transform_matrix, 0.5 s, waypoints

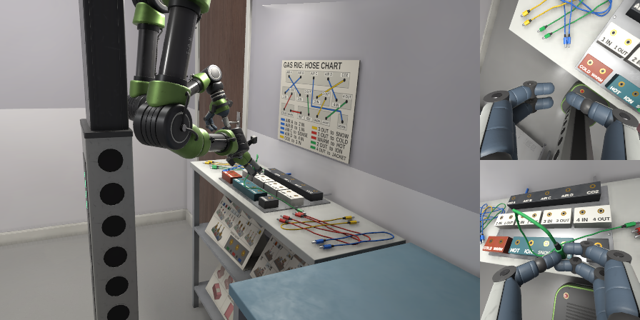R 383 32 969, 67 28 -69, 20 -96 -19, 0, tips 0 -7 129, 12 13 131, -12 -2 127. L 356 339 1062, 0 30 -95, 46 -85 -27, 16, tips 0 17 129, 12 -16 131, -12 -16 131. Base. Camera -215 -1117 1334, 41 88 -24, 91 -42 3
right matrix: 0.713 0.197 0.673 0.383 0.006 -0.961 0.275 0.032 0.701 -0.192 -0.686 0.969; gripper: 0.000; thumb: 0.000 -0.007 0.129; index: 0.012 0.013 0.131; middle: -0.012 -0.002 0.127
left matrix: 0.887 0.462 0.005 0.356 0.439 -0.846 0.303 0.339 0.144 -0.267 -0.953 1.062; gripper: 0.016; thumb: 0.000 0.017 0.129; index: 0.012 -0.016 0.131; middle: -0.012 -0.016 0.131
base: 0.000 0.000 0.000

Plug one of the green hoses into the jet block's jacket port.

right matrix: 0.729 0.183 0.660 0.386 -0.009 -0.961 0.276 0.038 0.684 -0.207 -0.699 0.932; gripper: 0.001; thumb: 0.000 0.005 0.123; index: 0.012 -0.009 0.113; middle: -0.012 -0.007 0.123
left matrix: 0.887 0.462 0.004 0.356 0.439 -0.846 0.302 0.339 0.143 -0.266 -0.953 1.062; index: 0.012 -0.016 0.130; middle: -0.012 -0.016 0.130
